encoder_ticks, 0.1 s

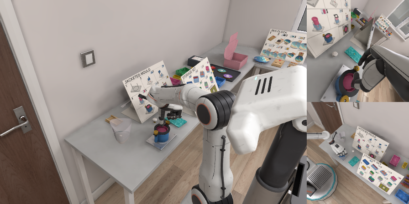R joints 27 4 115 -59 59 72, 476 -331 101, 0 0 -100, 1 -100 0, 17, tips 25 40 154, 24 94 156, 9 61 105, -14 57 94, -30 56 84. Torso joints 368. Base. Camera -31 475 879, 50 -66 -56, -80 -61 1
2353,2090,3361,1372,2724,2866,17,25,40,154,24,94,156,9,61,105,-14,57,94,-30,56,84,368,0,0,2048

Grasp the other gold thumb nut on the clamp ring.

2374,2023,3432,1454,2567,2714,16,25,40,154,24,93,156,9,62,106,-14,57,94,-30,56,84,368,0,0,2048
